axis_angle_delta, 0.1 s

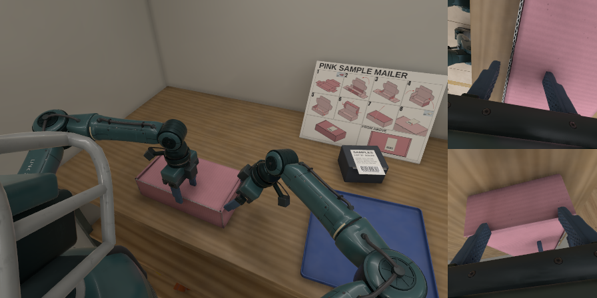R 485 -60 86, 0 58 -81, -100 1 0, 100. L 430 82 90, 0 -1 -100, 100 -1 0, 64. Base. Camera 22 -297 695, 66 38 -64, 45 -89 -6

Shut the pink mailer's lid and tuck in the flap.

right position: 0.0 0.0 0.0; rotation: -0.94 0.33 0.07 1.1; gripper: 10.0
left position: 0.2 0.2 1.6; gripper: 5.8
base: 0.0 0.0 0.0
